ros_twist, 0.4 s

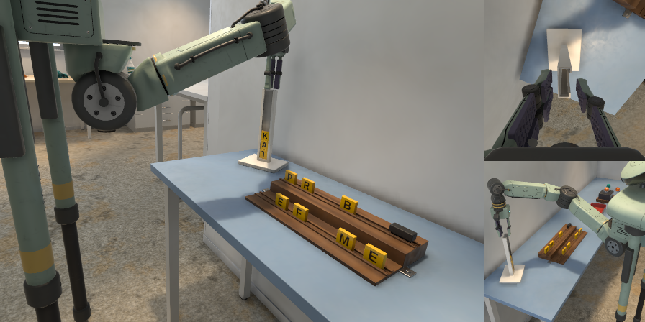R 727 301 1055, 0 0 -100, -79 -61 0, 32. Base. Camera 248 -659 1127, 36 88 -32, 93 -36 6

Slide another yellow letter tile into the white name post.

twist: {linear: {x: -0.004, y: -0.077, z: 0.046}, angular: {x: 0.00, y: 0.00, z: 0.00}}
gripper: {position: 0.032}
cmd_vel: {linear: {x: 0.000, y: 0.000}, angular: {z: 0.000}}
